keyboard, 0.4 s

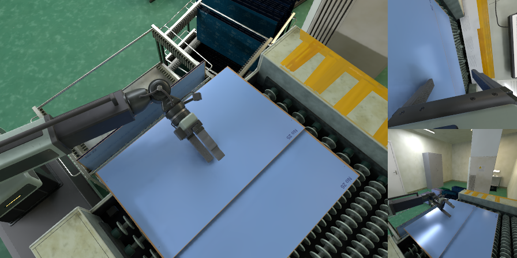R 40 816 268, 63 33 -70, 22 -94 -24, 109. Camera 1737, -2 91 40, 100 2 0

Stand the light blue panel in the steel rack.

> a39 r16 w43 k3 l2
